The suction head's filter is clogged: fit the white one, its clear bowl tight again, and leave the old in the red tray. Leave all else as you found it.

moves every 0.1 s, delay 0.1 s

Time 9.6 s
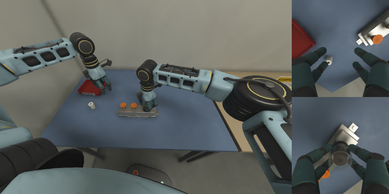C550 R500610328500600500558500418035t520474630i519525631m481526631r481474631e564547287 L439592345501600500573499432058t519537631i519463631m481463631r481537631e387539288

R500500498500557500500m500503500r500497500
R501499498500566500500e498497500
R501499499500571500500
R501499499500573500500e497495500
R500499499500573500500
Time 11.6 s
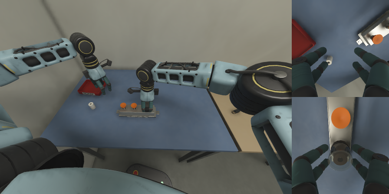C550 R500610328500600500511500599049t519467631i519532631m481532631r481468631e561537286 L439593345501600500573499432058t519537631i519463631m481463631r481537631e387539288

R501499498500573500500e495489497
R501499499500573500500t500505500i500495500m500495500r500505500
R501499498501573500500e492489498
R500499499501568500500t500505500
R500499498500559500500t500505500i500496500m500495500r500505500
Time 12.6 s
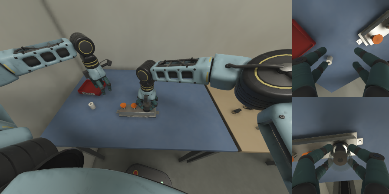C550 R499610328500600500599500485031t519477631i519524631m481524631r481476631e558531284 L440593345501600500573499432058t519537631i519463631m481463631r481537631e388539288

Rt500511497i500486496m500486496r500515496
R501500498500497500500t500522492i500473489m500472488r500530488
R501499499500486500500t500528487i500464481m500462480r500539479e499500500
R501499498500472500500
R501499498500454500500t499524489i500465481
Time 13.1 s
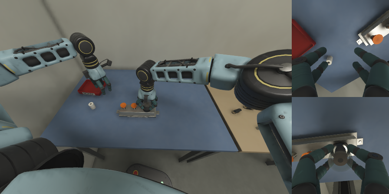C550 R500610328500600500600500493024t520481630i519521630m481522630r481479631e558531284 L440593345501600500573499432058t519537631i519463631m481463631r481537631e388539288

R502499498500440501500m500463480
R502499499500430501500e506510502
R502499499500426501500 L501499498
R501498498501425500500
R502498499500425501500e504510502
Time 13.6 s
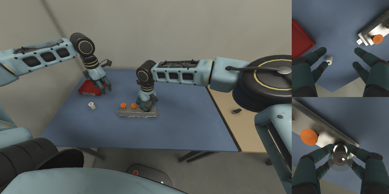C550 R500610328500600499577500564024t520481630i519521630m481521630r481479630e560534285 L440593345501600500573499432058t519537631i519463631m481463631r481537631e388539288

R502499499500425501500
R502499499500425501500
R502498499500425500500e503508501
R502499499500425500500
R502499499500426500500
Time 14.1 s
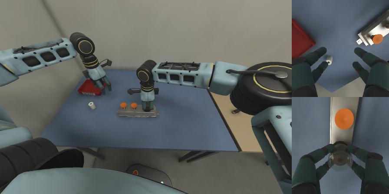C550 R500610328500600500482500598024t520481630i519521630m481521630r481479630e562538286 L440593345501600500573499432058t519537631i519463631m481463631r481537631e388539288

R502499499500426500500e501509502
R502498499500425500500
R502498499499425500500e500507501
R502499499499425500500
R501499499500425500500e499506501
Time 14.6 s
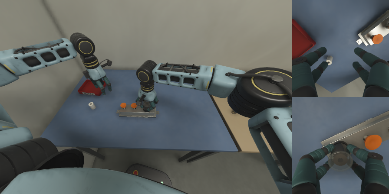C550 R500610328500600500406500533024t520481630i519521630m481522630r481479630e563542286 L440593345501600500573499432058t519537631i519463631m481463631r481537631e388539288

R501499499500425500500
R501498499500425500500
R501498499500425500500e498504501
R501499499500425499500
R501499499500425499500
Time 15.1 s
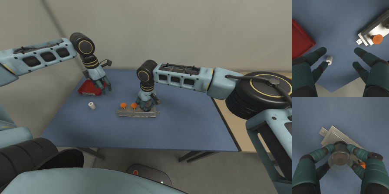C550 R500610328499600500432499426024t520481630i519521630m481522630r481479630e564544286 L440593345501600500573499432058t519537631i519463631m481463631r481537631e387539288

R501499499500425500500
R501498499500425500500e500505500
R501498499501427500500t499517493i501472487m501471486r501529486
R501498499501436500500t500506498i500490497m500490497r500511497
R501499499501448500500t500499500i500501500m500501500r500499500e499500500
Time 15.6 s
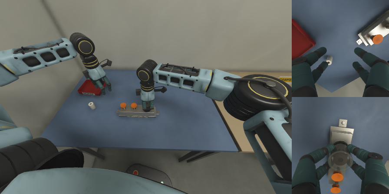C550 R500610328500600499520499402024t520481630i519521630m481522630r481479630e564546287 L439593345501600500573499432058t519537631i519463631m481463631r481537631e387539288

R501499499500470500500t500497500i500503500m500503500r500497500
R501499499500492500500t500496500i500504500m500504500r500496500
R501499498500517500500t499490500i500509500m500509500r500491500
R501499498500535500500t499490501m500509500r500490500
R501499498500552500500t499494501m500505500r500494500
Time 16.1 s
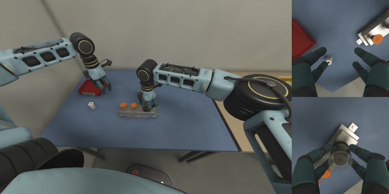C550 R500610328500600500551500414040t520472630i519528631m481529631r481471631e564546287 L439592345501600500573499432058t519537631i519463631m481463631r481537631e387539288

R500499499500563500500r500498500e497496500
R500500499500569500500
R500500499500572500500
R501500498500573500500e498495500
R501499498500573500500
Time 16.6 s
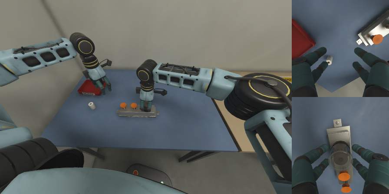C550 R499610328500600500475500403048t519468631i519532631m481532631r481467631e564545287 L439593345501600500573499432058t519537631i519463631m481463631r481537631e387539288

R501499499500573500500
R501499499500573500500e497496500
R501499499500573500500
R501499499500573500500e497492499
R501499498500573500500
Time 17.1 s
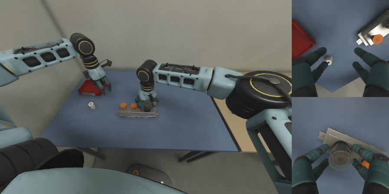C550 R500610328500600500402500482048t519468631i519532631m481532631r481467631e563543286 L439593345501600500573499432058t519537631i519463631m481463631r481537631e387539288

R501499498500573500500
R501500498500573500500e495494500
R501499499500573500500
R501499499500573500500
R501499499500573500500e496493499
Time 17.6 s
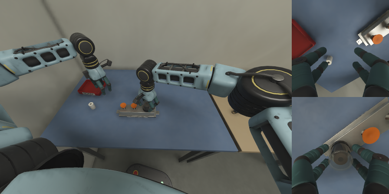C550 R500610328500600500427500568048t519468631i519532631m481532631r481467631e562540286 L439593345501600500573499432058t519537631i519463631m481463631r481537631e387539288

R501499499500573500500
R501499499500573500500
R500500498500573500500e495491498
R500499499501573500500
R501499499501573500500
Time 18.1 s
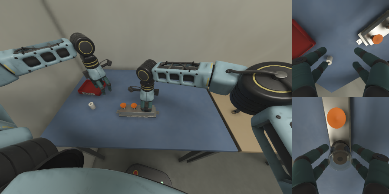C550 R500610328500600500531500595048t519468631i519532631m481532631r481467631e560536285 L439593345501600500573499432058t519537631i519463631m481463631r481537631e387539288

R501499499501573500500t499505500i500495500m500495500r500505500e495491498
R501500498500573500500
R501500498500572500500t500505500r500505500e493489497
R501499499500564500500t500505500i500496500m500495500r500505500
R501499499500552500500t500505500i500496500r500505500
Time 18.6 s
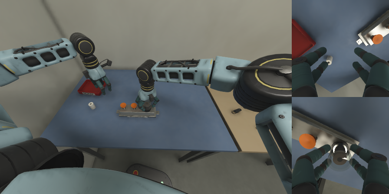C550 R500610328500600500595500532039t518473631i519528631m481528631r481472631e559533285 L439593345501600500573499432058t519537631i519463631m481463631r481537631e387539288

R500499499500533500500t500503500i500496500m500496500r500505500
Rt500499499i500496500m500496500r500505500
Ri500496500m500496500r500499500
Rt500505499i500495499m500494499r500506499
Rt500516495i500480493m500479492r500522492
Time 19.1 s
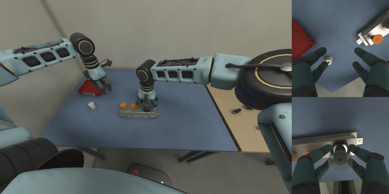C550 R500610328500600500599500486032t518475631i519523631m481524631r481476631e558531284 L440593345501600500573499432058t519537631i519463631m481463631r481537631e387539288

Rt500525491i500467484m500467484r500535483
R501499499500493500500t500526489i500464480m500463480r500538479
R501499499501480500500t500522491i500467483m500466483r500534483
R502499499500463500500t499516494i500474488m500474488r500526488e502505501
R502499499500446500500t499517493i500472487m500472487r500528487
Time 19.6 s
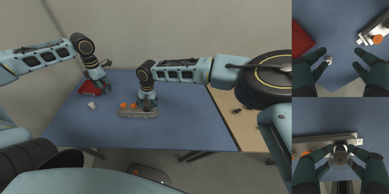C550 R500610328500600500600500497026t519479630i519521630m481521630r481479630e558532284 L440593345501600500573499432058t519537631i519463631m481463631r481537631e387539288

R501499499500434500500
R501499499500428501500t499520492i500469485m500469485r500532485e505509502
R501499499500426501500t499523491i500465482m500465482r500535482
R501499499500425501500t499524489i500464480m500464480r500537480
R501499499500425500500
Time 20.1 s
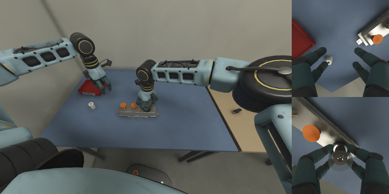C550 R499610328500600500562500579026t519479630i519521630m481521630r481479630e560536285 L440593345501600500573499432058t519537631i519463631m481463631r481537631e387539288

R501499499500425500500e503511502
R501499499500425500500
R501499499500425500500e502508501
R501499499500425500500
R502499499500425500500e501506501
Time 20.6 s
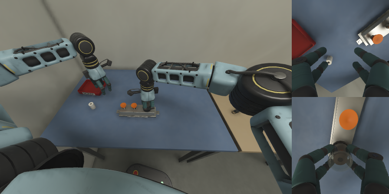C550 R500610328500600500472500596025t519479630i519521630m481521630r481479630e562539286 L440593345501600500573499432058t519537631i519463631m481463631r481537631e388539288

R501498499500425500500
R501499499500426500500
R501499499499426500500e500508501
R501499499499425500500
R501499499500425500500e499504501
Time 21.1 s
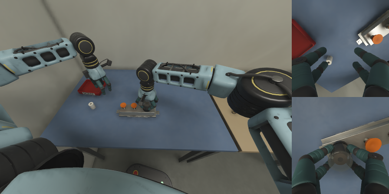C550 R499610328500600500401500513025t519480630i519521630m481521630r481479630e563542286 L440592345501600500573499432058t519537631i519463631m481463631r481537631e387539288

R501499499500425500500
R501498499500425500500
R501499499500425500500e498504501
R501499499500425500500
R501498499500425500500
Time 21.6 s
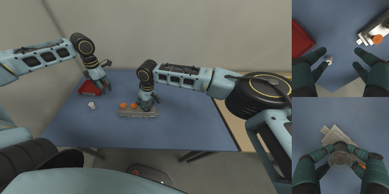C550 R500610328500600500440500420025t519480630i519521630m481521630r481479630e564544287 L440593345501600500573499432058t519537631i519463631m481463631r481537631e387539288

R501499499500425500500
R501499499500425500500e499503500
R501499499501431500500t500512496i500481493m500481493r500520493
R501498499501440500500t500499500i500501500m500499500r500500501
R501499499501459500500t500498500i500502500m500502500r500498500
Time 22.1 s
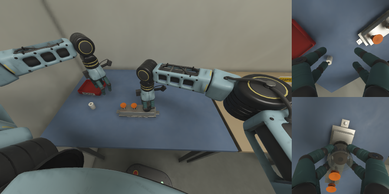C550 R500610328500600499530499405026t519479630i519521630m481521630r481479631e564546287 L440593345501600500573499432058t519537631i519463631m481463631r481537631e387539288

R501499499500481500500t500496500i500503500m500504500r500496500
R502499499500505500500t500492500i500507500m500508500r500492499
R501499499500525500500t499490501i500509500m500509500r500490500
R501499498500542500500t499494501i500506500r500493500e498496500
R500500498500555500500m500503500r500497500
